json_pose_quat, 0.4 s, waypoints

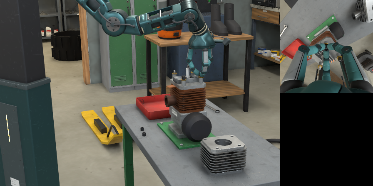R 360 -470 261, -1 0 -100, -97 26 1, 8, tips 0 -13 150, 10 6 151, -11 6 150. Base. Camera -1030 -1163 664, 78 55 -30, 57 -82 -3
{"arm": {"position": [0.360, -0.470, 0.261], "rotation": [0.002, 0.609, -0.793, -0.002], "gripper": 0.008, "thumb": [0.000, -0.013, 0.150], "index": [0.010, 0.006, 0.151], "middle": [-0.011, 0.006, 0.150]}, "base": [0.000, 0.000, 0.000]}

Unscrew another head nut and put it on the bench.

{"arm": {"rotation": [0.000, 0.786, -0.618, 0.000], "gripper": 0.011, "thumb": [0.000, -0.015, 0.151], "index": [0.011, 0.007, 0.151], "middle": [-0.013, 0.008, 0.151]}}
